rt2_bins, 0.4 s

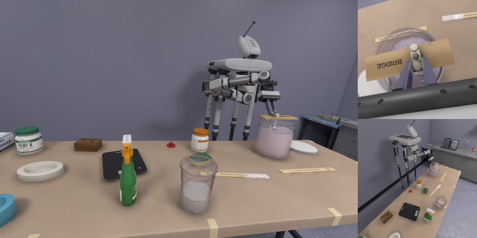R 692 -79 239, 58 1 -82, 2 -100 0, 20. Base. Camera 1499 -727 421, -95 15 -28, 14 99 6

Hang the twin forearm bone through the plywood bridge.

0 128 128 128 128 128 126 163 128 128 128
